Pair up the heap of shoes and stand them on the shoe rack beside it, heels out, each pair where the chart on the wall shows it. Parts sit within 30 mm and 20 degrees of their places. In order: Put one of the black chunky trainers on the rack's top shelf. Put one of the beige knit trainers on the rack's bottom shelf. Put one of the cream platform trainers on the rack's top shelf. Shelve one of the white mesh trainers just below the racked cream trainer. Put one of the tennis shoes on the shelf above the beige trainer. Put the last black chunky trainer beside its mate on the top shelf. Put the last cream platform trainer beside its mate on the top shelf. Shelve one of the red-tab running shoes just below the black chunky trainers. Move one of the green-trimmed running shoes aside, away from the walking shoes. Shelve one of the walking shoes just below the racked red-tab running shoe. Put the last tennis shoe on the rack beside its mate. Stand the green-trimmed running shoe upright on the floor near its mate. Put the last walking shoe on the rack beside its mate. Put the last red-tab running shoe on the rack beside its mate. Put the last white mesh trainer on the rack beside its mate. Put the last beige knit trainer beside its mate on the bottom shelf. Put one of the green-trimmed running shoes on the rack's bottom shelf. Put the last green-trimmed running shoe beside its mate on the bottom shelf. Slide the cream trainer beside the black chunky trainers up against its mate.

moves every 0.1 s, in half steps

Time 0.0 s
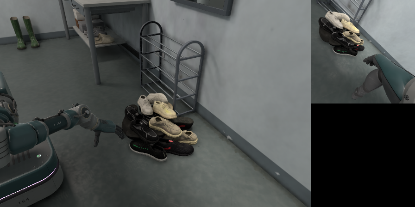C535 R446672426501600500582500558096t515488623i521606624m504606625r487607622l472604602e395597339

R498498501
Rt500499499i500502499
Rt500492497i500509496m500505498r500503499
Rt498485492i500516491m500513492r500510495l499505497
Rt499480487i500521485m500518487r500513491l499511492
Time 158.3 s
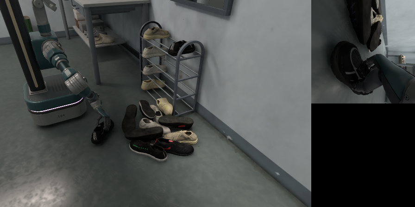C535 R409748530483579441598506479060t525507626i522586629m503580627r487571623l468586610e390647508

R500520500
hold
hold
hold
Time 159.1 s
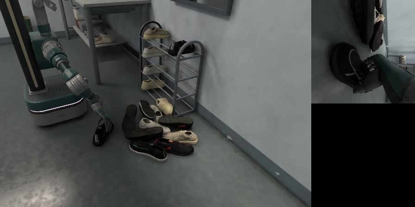C535 R409750530483579441598506479083t514499626i522596627m504599628r488591624l473594607e391648509

R498500501t496486496i499506499m500505498r500515497
Rt498489497i500503499m500498499r499507498
R500500500t498493498i500504498m500495499r499501499
Ri500506498
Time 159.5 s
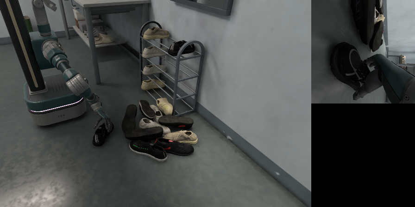C535 R409750530483579441598506479095t511488623i521598627m504599626r488600621l473595607e391649509

Ri500508498r500499500
Ri500508497r500499500
Ri500503499
Ri500497501
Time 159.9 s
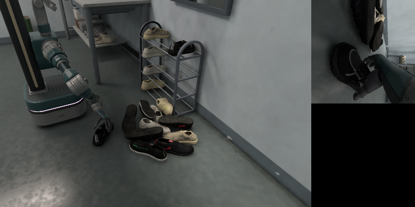C535 R409750530483579441598506479096t511488623i521606624m504598625r488599621l473595607e391649509

R500494503i500494501
R504474515i500498500
R509448527i500498500
R512432537503500500500i500498500
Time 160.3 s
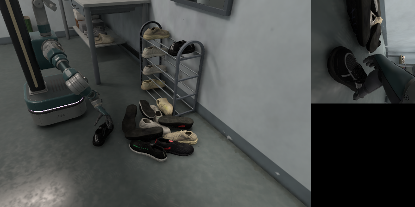C535 R410745533483579441598506479096t511488623i521601625m504598625r488599621l473596607e391647508

R511428540510500500500
R514442533530496502500
R514458524548490502500
R517466517558490502500
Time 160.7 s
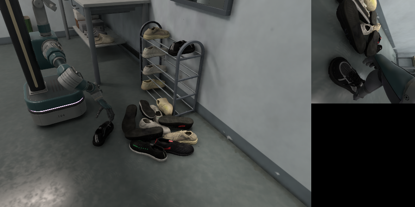C535 R413733541484591462598511486095t511488623i521598625m504598625r488599621l473596607e385636502

R521466516561490502500
R526466513562488504500
R529468510562488504500
R531470506562490504500e445450480
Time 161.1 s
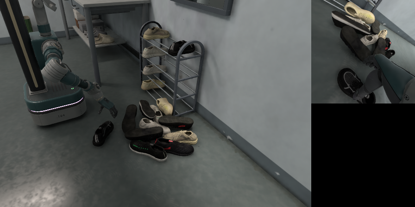C535 R419726546484599503599516500095t511488623i521598625m504598625r488599621l473596607e372620494

R529472505561490502500
R525476503550492501500
R517482499534496501500
R514486499527498501500
